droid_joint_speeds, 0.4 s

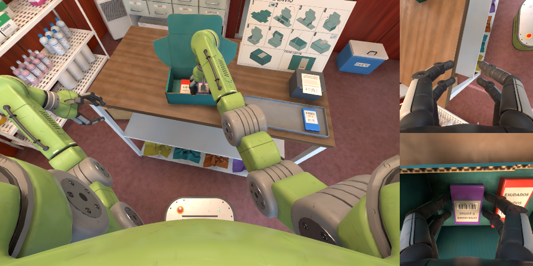R joints -19 28 48 27 39 -121 -28, 635 -18 20, 10 -1 -99, 4 100 0, 67, tips 19 -40 146, 18 43 147, -18 40 146, -18 -40 146. L joints 44 -10 75 52 96 -150 28, 475 404 76, 35 -37 -86, -93 0 -38, 44, tips 19 29 146, 18 -30 147, -18 -30 146, -18 29 146. Torso joints 623. Base. Head 0 63. Camera 97 2 630, 45 0 -89, 0 -100 0

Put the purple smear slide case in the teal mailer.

[0.00, 0.06, 0.27, -0.13, 0.17, -0.32, 0.19, 0.46, 0.000, 0.000, 0.000, 0.000, -0.003, 0.000, 0.000, 0.000, 0.000, 0.000, 0.000, 0.000, 0.00, 0.00, 0.00, 0.00, 0.00, 0.00, 0.00, 0.65, 0.000, 0.000, 0.000, 0.000, 0.000, 0.000, 0.000, 0.000, 0.000, 0.000, 0.000, 0.000, 0.000, 0.000, 0.000, 0.000, 0.00, 0.00]
